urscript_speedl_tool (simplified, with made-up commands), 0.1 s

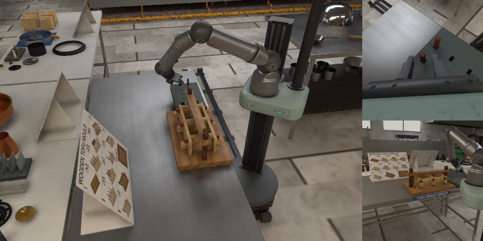R -19 904 1574, 41 71 58, 82 0 -58, 37. Base. Camera 969, 0 61 79, 100 1 0

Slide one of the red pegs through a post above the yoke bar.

speedl(in_tool([0.000, 0.000, 0.000, 0.00, 0.00, 0.00]), a=5)
rq_move(254)
set_base([0.000, 0.000, 0.00])
